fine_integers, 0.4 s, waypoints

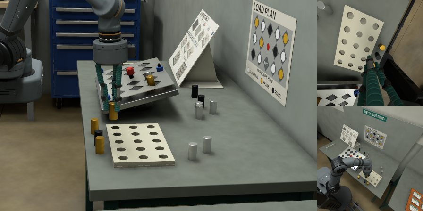R 375 -305 951, 6 -1 -100, -46 -89 -2, 24. Base. Camera 224 -1792 1483, 18 93 -33, 98 -18 5
37510,-30479,95060,-30498,7382,-906,2430,0,0,0

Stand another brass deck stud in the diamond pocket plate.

41488,-16134,99483,-30248,7364,-1765,1456,-2,-1,0
